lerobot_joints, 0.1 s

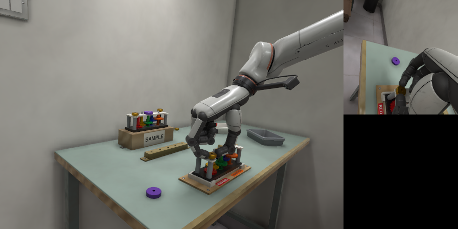R joints -27 -3 114 21 70 -106, 399 325 874, 0 1 -100, -9 100 1, 7, tips 21 47 154, 27 87 157, 9 63 102, -14 58 91, -30 57 82. Torso joints 302. Base. Camera -83 515 1065, 97 -16 -17, -15 -99 7
{"j1.pos": -27.2, "j2.pos": -2.9, "j3.pos": 114.2, "j4.pos": 21.3, "j5.pos": 70.3, "j6.pos": -105.8, "grip.pos": 5, "thumb_x.pos": 21.3, "thumb_y.pos": 47.0, "thumb_z.pos": 154.4, "index_x.pos": 26.9, "index_y.pos": 86.6, "index_z.pos": 156.5, "middle_x.pos": 8.8, "middle_y.pos": 63.2, "middle_z.pos": 101.6, "ring_x.pos": -14.0, "ring_y.pos": 58.3, "ring_z.pos": 91.3, "little_x.pos": -30.0, "little_y.pos": 56.7, "little_z.pos": 82.0, "t1.pos": 301.6, "forward.pos": 0.0, "left.pos": 0.0, "turn_left.pos": 0.0}

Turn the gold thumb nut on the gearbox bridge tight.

{"j1.pos": -27.2, "j2.pos": -3.0, "j3.pos": 114.2, "j4.pos": 21.3, "j5.pos": 70.3, "j6.pos": -105.8, "grip.pos": 6, "thumb_x.pos": 24.2, "thumb_y.pos": 45.0, "thumb_z.pos": 154.4, "index_x.pos": 24.9, "index_y.pos": 88.5, "index_z.pos": 156.5, "middle_x.pos": 8.8, "middle_y.pos": 63.2, "middle_z.pos": 101.3, "ring_x.pos": -14.1, "ring_y.pos": 58.3, "ring_z.pos": 91.0, "little_x.pos": -29.9, "little_y.pos": 56.8, "little_z.pos": 81.5, "t1.pos": 301.6, "forward.pos": 0.1, "left.pos": -0.1, "turn_left.pos": 0.0}
